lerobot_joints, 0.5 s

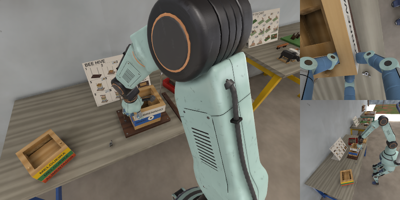R joints -4 18 116 -19 33 -106, 447 -12 944, 12 -16 -98, -57 79 -20, 22, tips 0 -21 147, 15 8 145, -16 8 144. Torso joints 272. Base. Camera 40 167 1521, 57 -37 -74, -54 -84 0
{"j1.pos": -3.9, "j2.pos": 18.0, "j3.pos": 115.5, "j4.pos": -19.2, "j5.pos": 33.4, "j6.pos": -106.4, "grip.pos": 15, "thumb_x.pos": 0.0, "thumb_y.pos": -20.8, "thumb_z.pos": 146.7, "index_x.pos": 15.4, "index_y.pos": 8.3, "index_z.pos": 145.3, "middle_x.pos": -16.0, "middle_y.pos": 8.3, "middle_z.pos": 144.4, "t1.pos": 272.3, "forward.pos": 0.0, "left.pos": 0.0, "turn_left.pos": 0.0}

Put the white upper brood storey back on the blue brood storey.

{"j1.pos": -3.3, "j2.pos": 23.4, "j3.pos": 109.3, "j4.pos": -20.4, "j5.pos": 33.6, "j6.pos": -106.2, "grip.pos": 5, "thumb_x.pos": 0.0, "thumb_y.pos": 9.2, "thumb_z.pos": 127.7, "index_x.pos": -13.7, "index_y.pos": -11.7, "index_z.pos": 123.4, "middle_x.pos": 12.1, "middle_y.pos": -7.6, "middle_z.pos": 125.4, "t1.pos": 272.4, "forward.pos": 0.2, "left.pos": 0.0, "turn_left.pos": 0.0}
